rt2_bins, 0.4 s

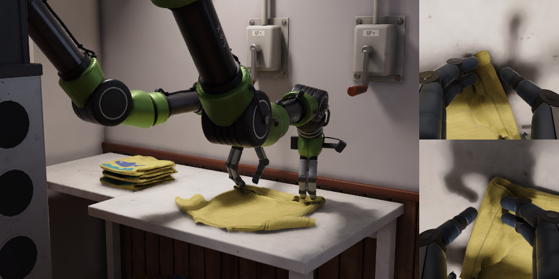R 704 -100 35, 0 0 -100, -91 -41 0, 29, tips 0 -24 145, 12 22 147, -12 23 147. L 705 84 35, 0 0 -100, 91 -41 0, 28, tips 0 23 145, 12 -22 147, -12 -22 147. Base. Camera -561 -830 431, 76 62 -18, 63 -77 -1

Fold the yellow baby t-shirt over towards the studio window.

0 132 128 128 128 128 128 171 128 124 128 128 132 128 128 132 128 131 127 129 128 128 128 173 128 132 128 128 124 128 128 124 128 128 128 128
